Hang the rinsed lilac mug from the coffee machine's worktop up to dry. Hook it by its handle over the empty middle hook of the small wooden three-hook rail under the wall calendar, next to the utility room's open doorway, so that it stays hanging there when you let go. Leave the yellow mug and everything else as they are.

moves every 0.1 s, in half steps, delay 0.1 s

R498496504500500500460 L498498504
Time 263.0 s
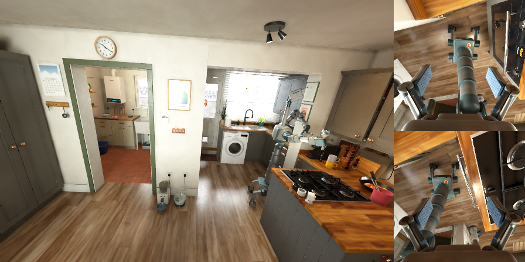C517 R903659661499600500474499403096e845617607 L902666738499600501474501403096e898571807

R510502508499498498460
R531508516498498494460
R559518527497496488460 L499498503
R581524534497492483463
R592530541497492481500
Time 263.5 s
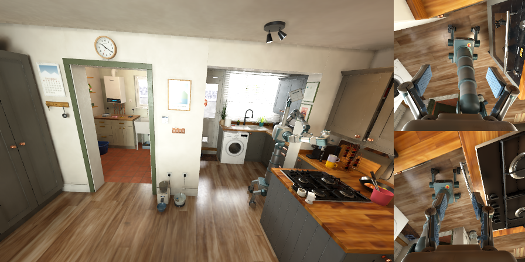C517 R914663665507600498478500402032e854617611 L902666738499600501474501403096e898571807

R598530543499492479500e563508536
R597530541496490479500e559508538
R596532539496490479500e558512539
R595530542498492478500
R595530542498492478500
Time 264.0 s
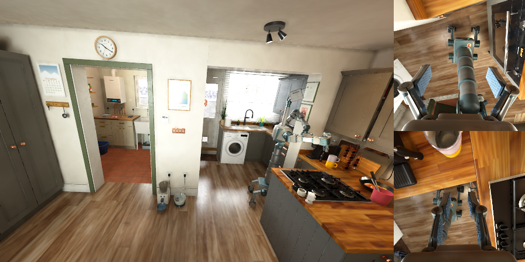C517 R941672676524597497486500401032e870620622 L902666738500600501474501403096e898571807

R581526534497492481500
R558518525498494485500
R534508516
hold
R499496503501500497500
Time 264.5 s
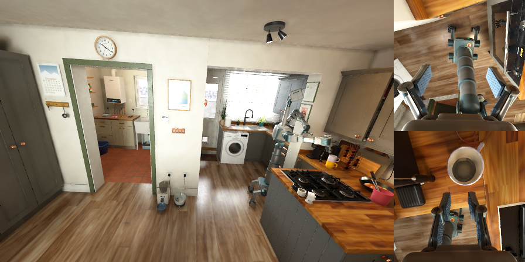C517 R955677681533594496490500400032e878623629 L902666739499600501474501403096e898571807

hold
hold
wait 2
R496494500
hold
hold
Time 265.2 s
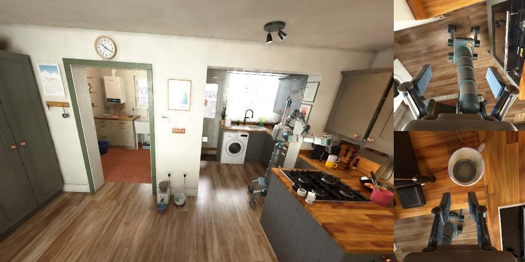C517 R955677681534594497490500400032e878623628 L902666739499600501474501403096e898571807

hold
R510500505499500498500
R524504511
R538510519500498496500
R548516520
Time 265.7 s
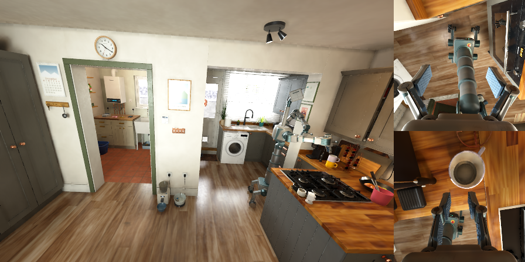C517 R958678683535594497490500400032e881624632 L902666738499600501474501403096e898571807

R547528515500498496500
R541536512
R529544505
R522544501
R513536499
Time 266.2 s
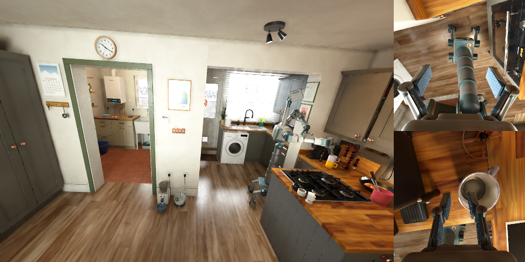C517 R970688685537593497491500400032e886631638 L902666739499600501474501403096e898571807

R509524499
R503512501
hold
hold
R496496500500500500468
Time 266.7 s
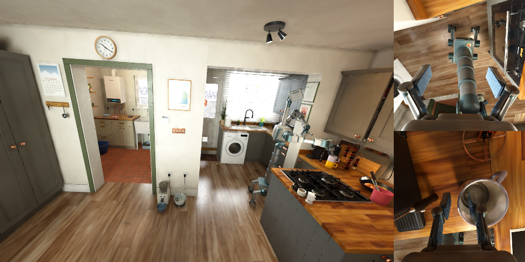C517 R972693685537593497492500400032e887633639 L902666739499600501474501403096e898571807

hold
hold
hold
hold
hold
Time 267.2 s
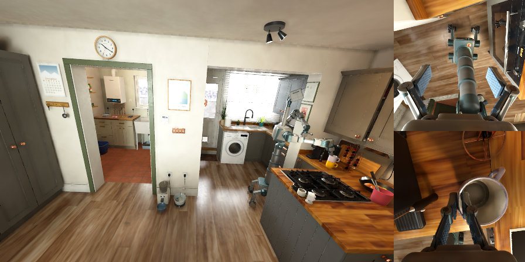C517 R971693685537593497492500400008e887633639 L902666739499600501474501403096e898571807

R498494501
R498480501
R498462501
R490444504499498498500
R478434509499494498500
R447442521497484499500
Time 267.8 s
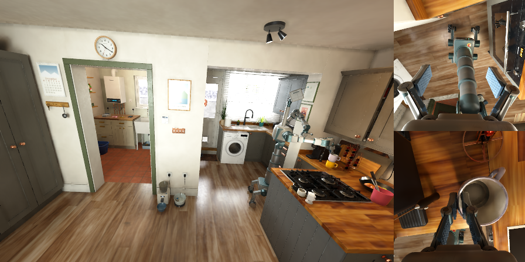C517 R971685686538593498493500400008e886628638 L902666739499600501474501403096e898571807

R419456532498474501500
R403464537500470500500
R397466539500468500500e466476465
R400466540498468501500
R398466541498466501500
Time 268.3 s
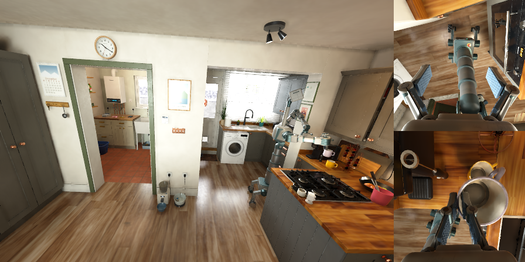C517 R948674694538592506517500401008e877621628 L902666739499600501474501403096e898571807

R406470538498468501500
R417472533498472501500
R439480527499480503500
R458486519501486502500
R479490511
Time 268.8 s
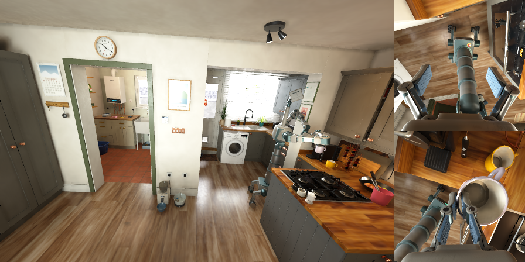C517 R927668703534593515540500408008e872619624 L902666739499600501474501403096e898571807

R492494505
R497496502
hold
E499500
E487496
R497496502499500498500 E464490
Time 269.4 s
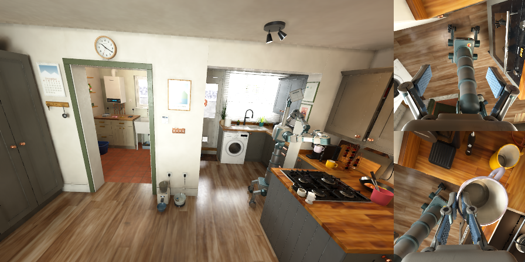C517 R926668703534593516542500409008e871619623 L902666739499600501474501403096e898571807

E435482
E405474
R498494501 E378467
E356461
E341457
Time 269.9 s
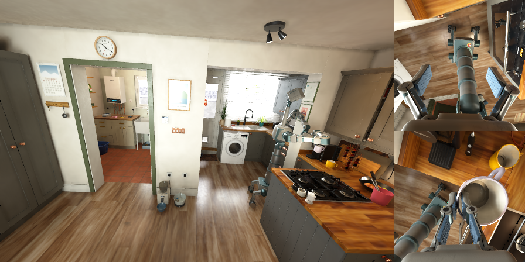C517 R926668703534593516542500409008e871619623 L902666739499600501474501403096e898571807

E334454
E336455
E345457
E361462
E384468
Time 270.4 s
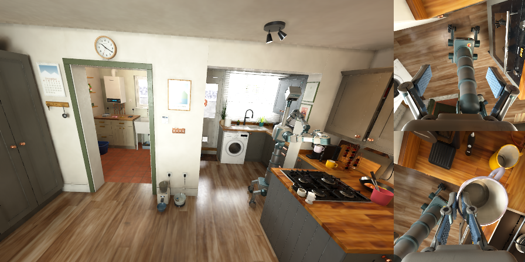C517 R926668703534593516542500409008e871619623 L902666739499600501474501403096e898571807

E412476
E445485
hold
hold
hold
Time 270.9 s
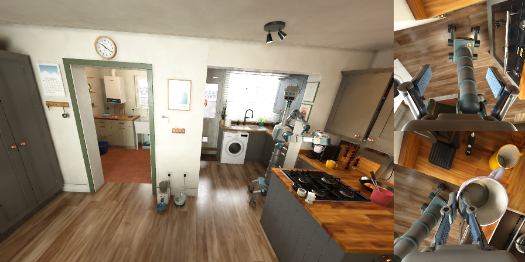C517 R926668703534593516542500409008e871619623 L902666739499600501474501403096e898571807

hold
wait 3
B498499499
B493498498
B486495496
B479493494
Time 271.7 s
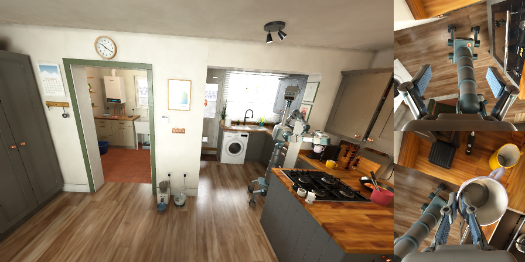C517 R925668703534593516541500409008e868619623 L900666738499600501474501403096e896571807

B473490493
B466489491
B460487489
B455485487
B451483486
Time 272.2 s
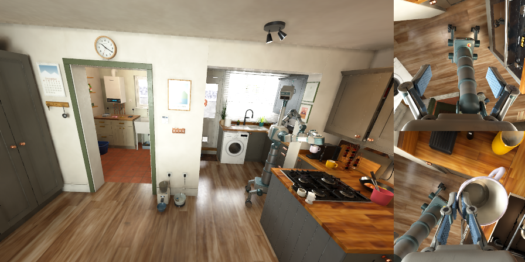C517 R904668699535593514538500408008e843619620 L881666735499600501471500404096e878571803

B446482485
B442481483
B438480482
B435479482
B434479482
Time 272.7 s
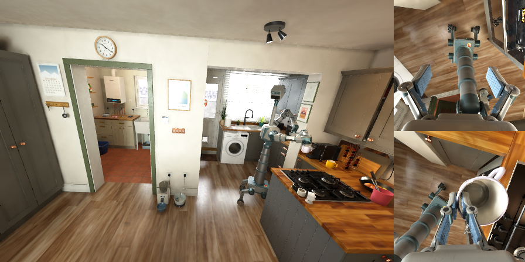C517 R869668692536593512533500405008e802619618 L848666730499600501465501406096e848571798

B432478481
B431477480
B431477480
B431478480
B433479481
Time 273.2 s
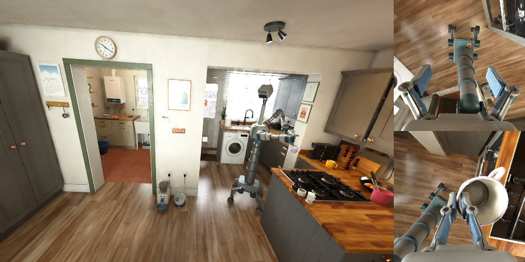C517 R825668688537593510526500403008e754619619 L808666727500600501458501409096e813571795

B433478482
B436479482
B440480483
B444482484
B448483485
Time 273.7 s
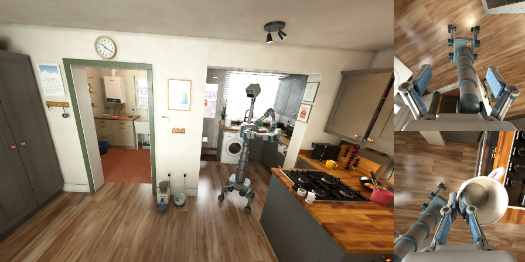C517 R785668687537593507519500402008e710619623 L770666727500600501452501412096e781571795

B453484486
B458486488
B463488490
B468489491
B475491493
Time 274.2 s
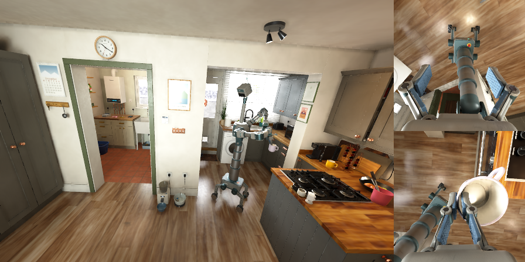C517 R758668687538593506514500401008e682619627 L745666728500600501448501415096e760571795

B482494495
B489497497
B495498498
B500498498
B504497497
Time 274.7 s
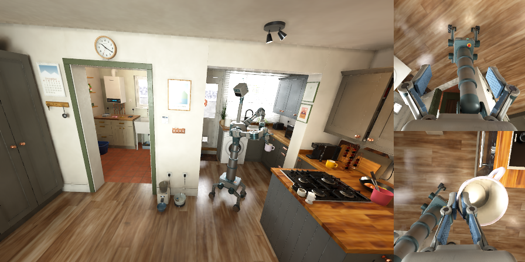C517 R750668688538593505513500401008e675619628 L737666729500600501447501415096e755571795

B506494495
B508490492
B510487488
B512484485
B514482483
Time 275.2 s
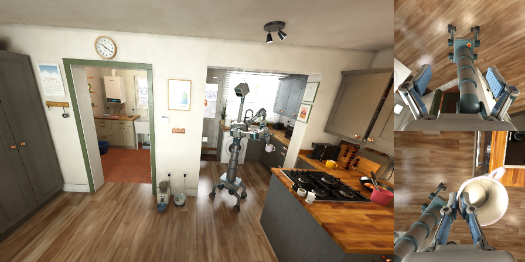C517 R749668680537593503510500400008e670619620 L738666721500600501444500417096e757571784

B517479481
B520477479
B521474476
B523472474
B525469471
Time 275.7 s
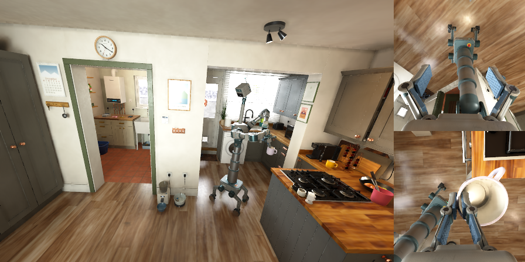C517 R744668657538593501502500400008e660619603 L736666699500600501438500422096e761571760

B527466469
B528463467
B530461465
B532459463
B533457461
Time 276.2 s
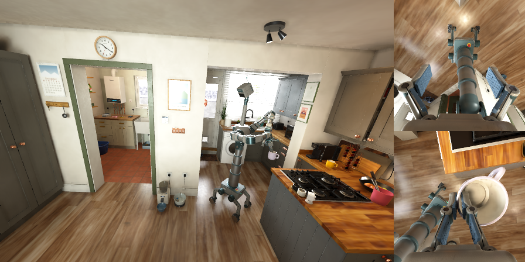C517 R733668623537593496490500401008e642619580 L730666666500600501428500430096e762571722

B535454458
B536453457
B538451455
B539449454
B541447452
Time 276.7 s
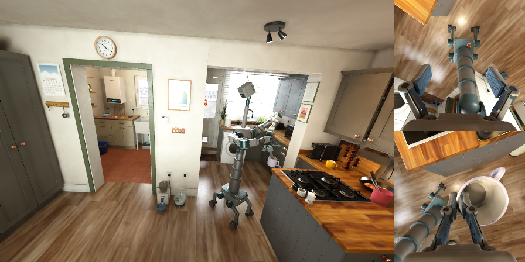C517 R713668582536593490474500404008e615619553 L717666625500600501418500443096e757571674

B542446451
B542445450
B543443449
B543443449
B544442447
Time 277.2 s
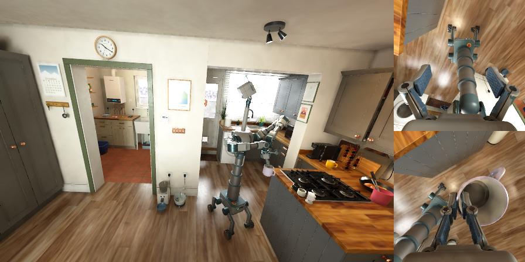C517 R681668538534593484456500410008e579619528 L693666579500600501409501459096e741571620

B545440446
B545439446
B546439445
B546439444
B546439445
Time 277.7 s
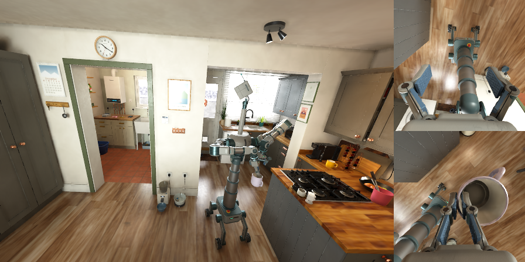C517 R637668499530593477439500421008e536619510 L657666537500600501402500478096e713571566

B546438445
B547438445
B546440445
B545440446
B545439446
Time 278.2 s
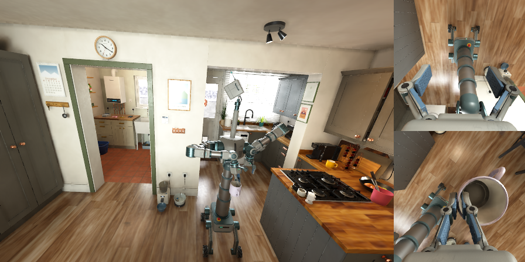C517 R585668469524593471424500435008e489619500 L613666501501600501400501499096e674571519

B545440446
B544442447
B544442448
B543443448
B542445450
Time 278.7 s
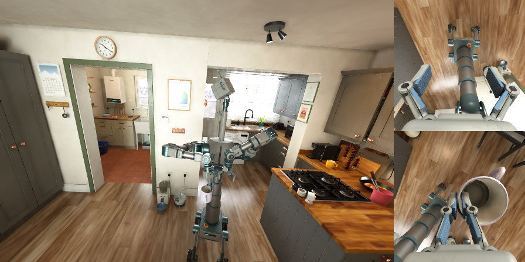C517 R531668450518593467412500452008e443619500 L564666477501600501402501519096e628571482

B541446451
B540447453
B538450454
B538451455
B537452456
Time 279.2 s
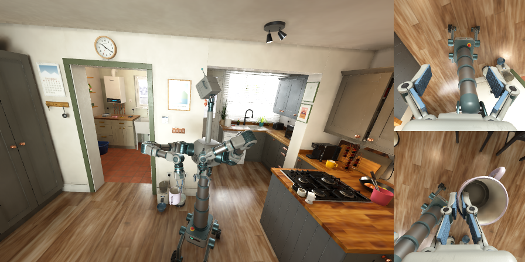C517 R479668444512593464405500469008e402619508 L517666464501600501407501537096e581571458

B535454459
B534456461
B532459462
B530462464
B529464467
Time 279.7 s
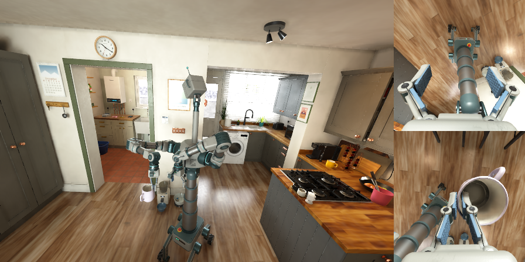C517 R435668445507593463401500483008e370619520 L476666460501600500414501550096e540571444

B527466470
B525468471
B523471473
B521474476
B519476478
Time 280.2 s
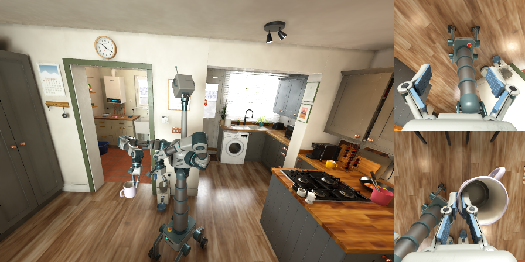C517 R404668451502593462400500494008e349619532 L446666460501600500420501559096e509571438

B516479480
B515482483
B513484486
B510487488
B508490491
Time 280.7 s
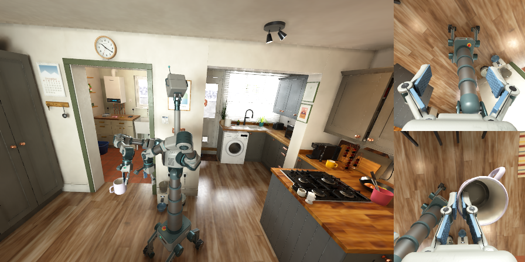C517 R386668456500593462400500501008e337619539 L428666462501600500424501565096e491571436

B506494494
B503496496
hold
hold
hold
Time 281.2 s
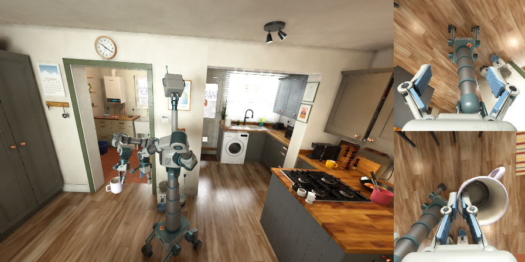C517 R381668457499593462400500503008e334619541 L424666463501600500425501566096e488571435

hold
hold
hold
hold
hold
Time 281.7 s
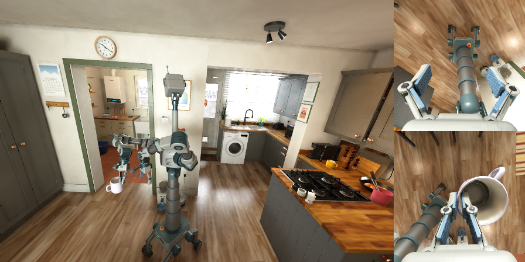C517 R382668457499593462400500503008e334619541 L424666463501600500425501566096e487571436

hold
hold
E510498
E534494
E566488
E600482
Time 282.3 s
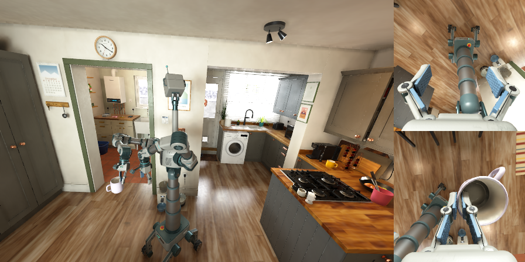C517 R382668457499593462400500503008e334619541 L424666463501600500425501566096e487571436

E626477
E642474
E646473
E636475
E614479
